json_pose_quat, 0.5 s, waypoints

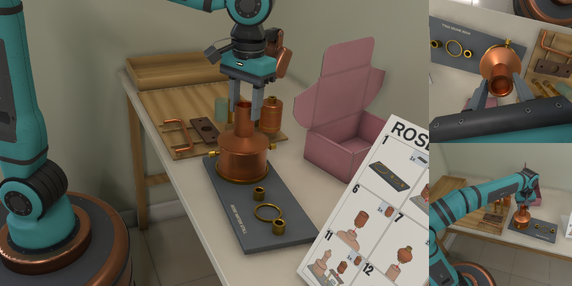R 573 -255 167, 0 0 -100, -52 85 0, 48. Camera 324 -1004 531, 21 84 -49, 97 -23 2
{"arm": {"position": [0.573, -0.255, 0.167], "rotation": [0.002, 0.272, -0.962, 0.001], "gripper": 0.048}}

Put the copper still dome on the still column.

{"arm": {"position": [0.574, -0.252, 0.192], "rotation": [0.002, 0.270, -0.963, 0.001], "gripper": 0.058}}
